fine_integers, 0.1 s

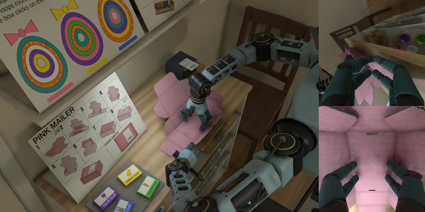R 458 9 23, 0 -1 -100, -100 2 0, 62, tips 19 -39 131, 19 39 131, -19 39 131, -19 -39 131. L 382 163 35, 22 -83 -52, 34 56 -75, 1, tips 18 10 130, 19 -7 129, -19 -8 129, -19 9 129. Base. Camera 46 809 1066, 41 -54 -73, -80 -60 -1
45759,909,2264,21969,-22383,101,6242,1869,-3942,13085,1857,3921,13090,-1857,3903,13092,-1857,-3913,13095,38172,16318,3450,2928,24487,-12869,144,1822,1035,12991,1857,-729,12892,-1857,-802,12909,-1857,863,12890,0,0,0

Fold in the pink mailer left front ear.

45751,913,1249,21957,-22480,124,6261,1869,-3990,13099,1857,3926,13090,-1857,3935,13094,-1857,-3947,13095,38175,16317,3452,2942,24487,-12876,1029,1824,1318,13141,1857,-1349,13125,-1857,-1295,13101,-1857,1297,13083,3,-8,-5
